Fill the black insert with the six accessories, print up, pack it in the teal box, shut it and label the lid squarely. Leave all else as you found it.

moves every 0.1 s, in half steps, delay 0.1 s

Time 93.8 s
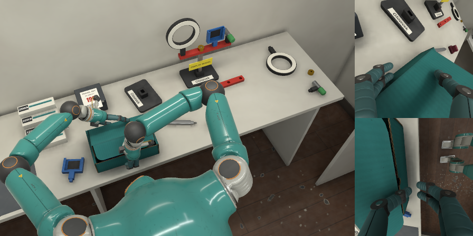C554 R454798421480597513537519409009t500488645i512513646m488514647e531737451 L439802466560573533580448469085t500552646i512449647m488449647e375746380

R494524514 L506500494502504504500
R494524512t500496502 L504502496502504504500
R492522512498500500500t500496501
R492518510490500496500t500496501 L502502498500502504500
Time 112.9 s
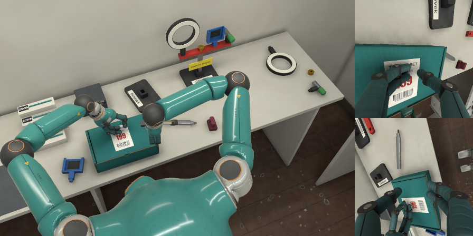C554 R479779443495592539510539408050t500466645i512533647m488533647e550725451 L444802458544588517582453531012t500515646i512486646m488486647e381731386

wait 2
R500502504
hold
R498502504
Li500490504
hold
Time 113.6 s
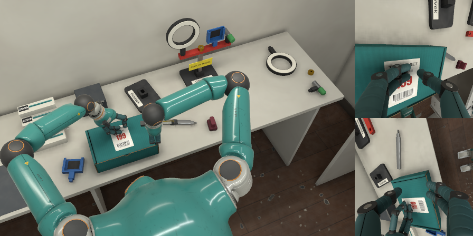C554 R479779443495592539510539408050t500466645i512533647m488533647e550725451 L444802458544588517582453531012t500515646i512486647m488486647e381731386

hold
L500514494
L504514486
L508514476i500490503
L510514468
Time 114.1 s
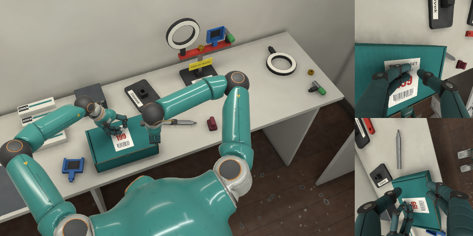C554 R479779443495592539510539408050t500466645i512533647m488533647e550725451 L444802457544588518583453531012t500515646i512486647m488486647e380731386

L512514464
L512514464
L514514464m500494502e492490492
L514516464e494490492
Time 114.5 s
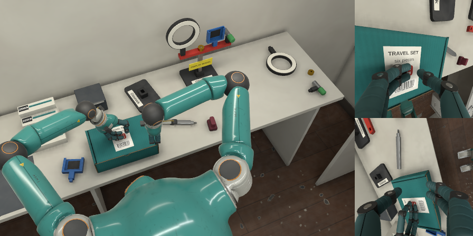C554 R479779443495592539510539408050t500466645i512533647m488533647e550725451 L446802450544588518583453531012t500515646i512486647m488485647e378729383

L512516464
L512516462
L512516466i500490502
L510514470
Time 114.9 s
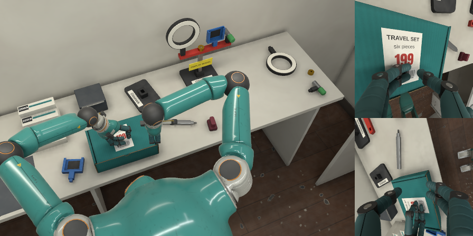C554 R479779443495592539510539408050t500466645i512533647m488533647e550725451 L449802443544588518583453531012t500515646i512486647m488486647e376726381

L506514480i500489502
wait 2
Li500490503
L500512494
L500504494
L500492496i500491503
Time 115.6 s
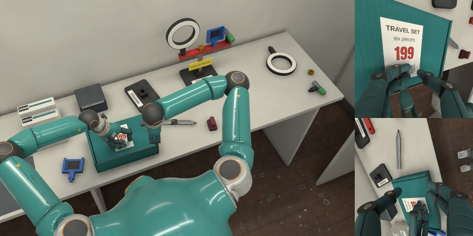C554 R479779443495592539510539408050t500466645i512533647m488533647e550725451 L450802442544588518583453531012t500515646i512485646m488486647e376725380

L496472496m500495501
L488454492t500504500i500491501m500496499
L470446478t500513500i500492498m500492498
L452448462t500519500i500489498m500486499
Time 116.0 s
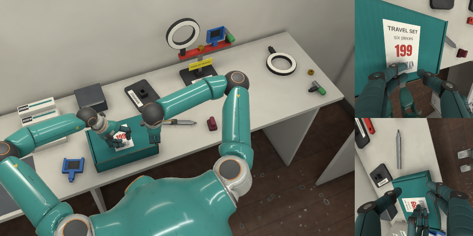C554 R479779443495592539510539408050t500466645i512533647m488533647e550725451 L449796440544588517583453531020t500515646i512477649m488480648e374722378

R500502500 L440452451i500492498m500488499
L435452447i500495499e457472422
L435454447e463476422
L438458449e467482422
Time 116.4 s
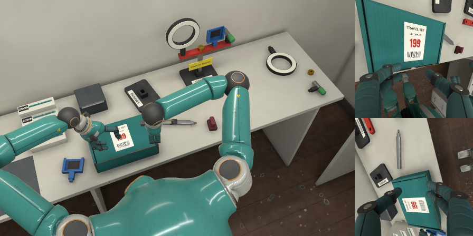C554 R479779443495592539510539408050t500466645i512533647m488533647e550724451 L436785431544588517583453531048t500533646i512467647m488468647e365716364

L452470460e477488440
L470480474e486492458
L486490488e494496480
hold
